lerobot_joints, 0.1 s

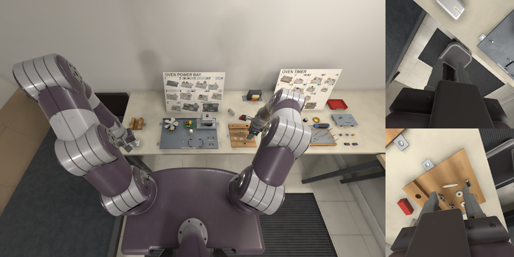R joints 27 54 37 65 1 24 82, 445 -381 71, 0 1 -100, -94 34 0, 53. L joints 29 29 17 127 1 6 -2, 307 326 207, 0 0 -100, 47 -88 0, 29. Torso joints 907. Base. Camera 9 -1 910, 50 0 -87, -1 -100 0
{"right_j1.pos": 26.8, "right_j2.pos": 54.4, "right_j3.pos": 36.5, "right_j4.pos": 65.3, "right_j5.pos": 0.9, "right_j6.pos": 23.6, "right_j7.pos": 82.2, "right_grip.pos": 56, "left_j1.pos": 29.3, "left_j2.pos": 29.5, "left_j3.pos": 17.1, "left_j4.pos": 127.5, "left_j5.pos": 0.6, "left_j6.pos": 5.6, "left_j7.pos": -1.9, "left_grip.pos": 31, "t1.pos": 907.0, "forward.pos": 0.0, "left.pos": 0.0, "turn_left.pos": 0.0}

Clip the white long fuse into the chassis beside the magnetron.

{"right_j1.pos": 26.8, "right_j2.pos": 57.2, "right_j3.pos": 36.2, "right_j4.pos": 63.4, "right_j5.pos": 0.9, "right_j6.pos": 23.1, "right_j7.pos": 82.2, "right_grip.pos": 52, "left_j1.pos": 29.3, "left_j2.pos": 29.5, "left_j3.pos": 17.1, "left_j4.pos": 127.5, "left_j5.pos": 0.7, "left_j6.pos": 5.7, "left_j7.pos": -1.9, "left_grip.pos": 31, "t1.pos": 907.0, "forward.pos": 0.0, "left.pos": 0.1, "turn_left.pos": 0.0}
